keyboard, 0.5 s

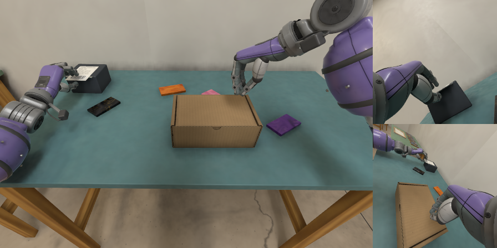R 138 238 392, -9 100 2, -73 -8 67, 0, tips 15 42 123, 21 52 125, 4 49 125, -12 51 122. L -394 301 571, 4 50 86, -2 87 -50, 18, tips 16 -31 125, 21 -64 126, 4 -64 125, -13 -65 121. Base. Head 0 42. Camera 384, 0 67 74, 100 0 0

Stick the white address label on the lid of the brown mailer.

L> w3 x18 thumb -1 -7 0 index 0 9 0 middle 0 8 0 ring 0 6 0
